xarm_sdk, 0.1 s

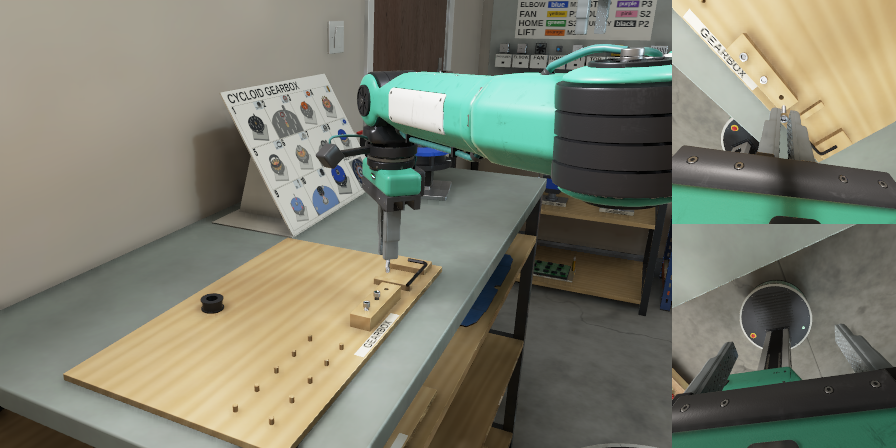R 346 -137 378, 0 1 -100, 0 -100 -1, 110. L 404 472 91, 0 0 -100, 80 -61 0, 9. Base. Camera -23 1126 403, 59 -74 -33, -78 -62 0
right.set_servo_cartesian([346.1, -137.1, 377.6, -179.4, 0.1, 0.0])
right.set_gripper_position(850)
left.set_servo_cartesian([404.0, 471.8, 90.9, 179.9, 0.2, 52.8])
left.set_gripper_position(68)
base.move(0.0, 0.0, 0.0)

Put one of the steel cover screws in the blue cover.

right.set_servo_cartesian([346.5, -137.3, 377.5, -179.4, 0.1, 0.0])
left.set_servo_cartesian([418.8, 437.9, 114.4, 180.0, 0.2, 52.7])
left.set_gripper_position(0)
base.move(-0.1, 0.0, 0.0)
